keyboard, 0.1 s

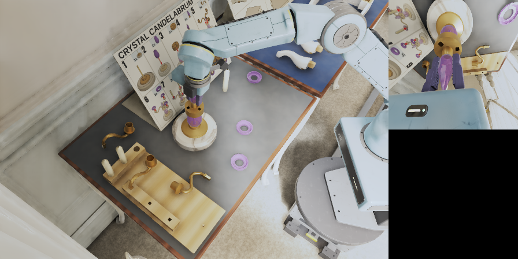R 4 696 556, -1 100 0, 79 1 -61, 24. Camera 878, -1 84 55, 100 1 0

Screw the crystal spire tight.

> a2 s1 e12 x24
